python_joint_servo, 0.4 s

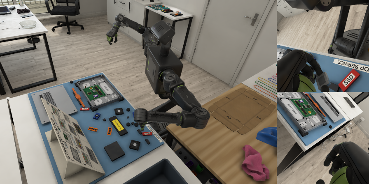R joints 91 106 -65 103 120 -87 -37, 303 -477 207, 0 0 -100, 77 64 0, 17, tips 17 24 107, 17 70 108, 7 43 74, -10 40 66, -21 39 59. L joints 74 98 -73 114 129 -93 -93, 253 380 84, 0 1 -100, 36 93 1, 12, tips 18 -28 106, 18 -65 108, 7 -44 64, -10 -42 57, -22 -41 52. Torso joints 257. Base. Camera 520 1072 954, -23 -74 -64, -97 25 7
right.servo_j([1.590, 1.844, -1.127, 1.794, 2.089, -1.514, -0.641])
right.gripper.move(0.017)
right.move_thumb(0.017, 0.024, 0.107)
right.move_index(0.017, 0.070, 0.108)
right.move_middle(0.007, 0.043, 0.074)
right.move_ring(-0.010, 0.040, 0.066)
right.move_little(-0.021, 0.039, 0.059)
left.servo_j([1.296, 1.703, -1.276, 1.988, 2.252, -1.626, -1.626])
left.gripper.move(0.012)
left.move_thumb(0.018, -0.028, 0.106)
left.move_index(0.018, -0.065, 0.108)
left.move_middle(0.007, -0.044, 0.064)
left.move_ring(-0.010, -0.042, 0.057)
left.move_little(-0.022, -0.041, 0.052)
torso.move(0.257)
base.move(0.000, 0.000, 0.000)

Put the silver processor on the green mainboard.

right.servo_j([1.590, 1.845, -1.127, 1.794, 2.090, -1.514, -0.642])
right.gripper.move(0.018)
right.move_index(0.018, 0.069, 0.108)
right.move_ring(-0.010, 0.040, 0.065)
left.servo_j([1.293, 1.404, -1.220, 2.031, 2.155, -1.388, -1.172])
left.gripper.move(0.000)
left.move_thumb(0.018, -0.030, 0.105)
left.move_index(0.018, -0.060, 0.106)
left.move_middle(0.007, -0.045, 0.064)
left.move_ring(-0.010, -0.043, 0.057)
left.move_little(-0.021, -0.041, 0.052)
